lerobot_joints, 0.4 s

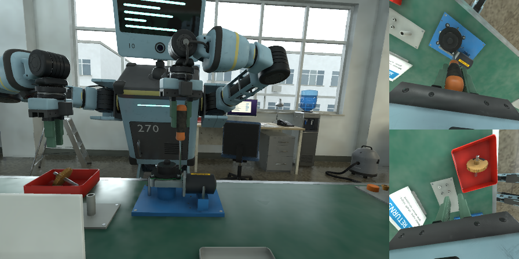R joints 129 56 -83 120 -79 100 -24, 434 -253 187, 1 0 -100, -100 2 -1, 19. L joints 147 29 -95 107 116 -92 97, 437 98 252, 0 1 -100, -34 94 1, 29. Torso joints 369. Base. Camera 995 107 318, -99 6 -15, 5 100 4
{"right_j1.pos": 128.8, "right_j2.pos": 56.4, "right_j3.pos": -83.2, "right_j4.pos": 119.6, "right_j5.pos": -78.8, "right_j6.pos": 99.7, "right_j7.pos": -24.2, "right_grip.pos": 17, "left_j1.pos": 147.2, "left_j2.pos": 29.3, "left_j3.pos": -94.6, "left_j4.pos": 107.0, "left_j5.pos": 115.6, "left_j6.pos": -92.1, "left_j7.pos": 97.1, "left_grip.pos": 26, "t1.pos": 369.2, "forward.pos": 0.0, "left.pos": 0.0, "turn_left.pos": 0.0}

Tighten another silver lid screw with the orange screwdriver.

{"right_j1.pos": 128.8, "right_j2.pos": 56.3, "right_j3.pos": -83.1, "right_j4.pos": 119.6, "right_j5.pos": -78.7, "right_j6.pos": 99.7, "right_j7.pos": -24.2, "right_grip.pos": 17, "left_j1.pos": 151.5, "left_j2.pos": 28.3, "left_j3.pos": -100.3, "left_j4.pos": 106.7, "left_j5.pos": 118.2, "left_j6.pos": -87.8, "left_j7.pos": 136.4, "left_grip.pos": 0, "t1.pos": 368.7, "forward.pos": -0.1, "left.pos": 0.2, "turn_left.pos": 0.0}
